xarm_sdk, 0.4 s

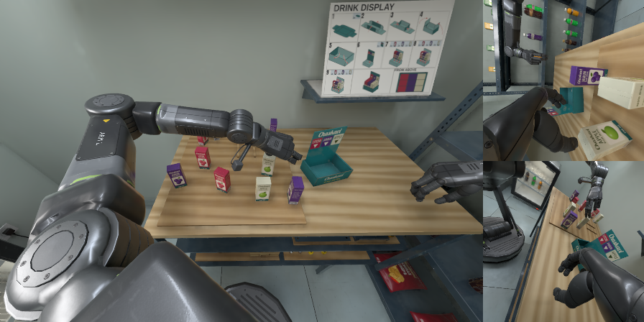R 587 -248 134, 0 -1 -100, -26 97 -1, 31, tips 15 24 124, 24 70 126, 7 70 126, -10 40 66, -22 39 60. L 503 174 146, 64 8 -77, -13 99 -1, 70, tips 15 -4 124, 24 -89 125, 6 -90 125, -10 -40 66, -21 -39 60. Base. Head 35 43. Camera 76 47 543, 58 41 -70, 57 -82 -2
right.set_servo_cartesian([586.6, -248.0, 133.6, -179.6, -0.1, -165.1])
right.set_gripper_position(275)
right.move_thumb(15.3, 23.6, 124.2)
right.move_index(23.5, 69.7, 125.7)
right.move_middle(6.9, 69.7, 125.8)
right.move_ring(-10.1, 40.0, 65.9)
right.move_little(-21.6, 39.2, 59.7)
left.set_servo_cartesian([503.1, 173.6, 146.4, -179.5, 40.0, -172.2])
left.set_gripper_position(621)
left.move_thumb(15.1, -4.2, 124.4)
left.move_index(23.5, -89.2, 125.2)
left.move_middle(6.2, -89.5, 125.2)
left.move_ring(-9.9, -40.1, 66.0)
left.move_little(-21.4, -39.0, 59.6)
base.move(0.0, 0.0, 0.0)
head.move(34.5, 43.2)

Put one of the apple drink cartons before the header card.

right.set_servo_cartesian([586.7, -248.1, 133.6, -179.7, -0.1, -165.1])
right.set_gripper_position(273)
right.move_thumb(15.1, 23.5, 124.2)
right.move_index(23.5, 69.9, 125.7)
right.move_middle(6.9, 69.8, 125.8)
right.move_ring(-10.2, 40.0, 65.7)
right.move_little(-21.3, 39.3, 59.2)
left.set_servo_cartesian([506.9, 196.8, 145.9, -180.0, 40.0, -168.2])
left.set_gripper_position(623)
left.move_thumb(15.2, -3.8, 124.3)
left.move_middle(6.3, -88.8, 125.2)
left.move_ring(-9.9, -40.1, 66.7)
left.move_little(-21.1, -38.3, 59.6)
base.move(0.1, -0.2, 0.0)
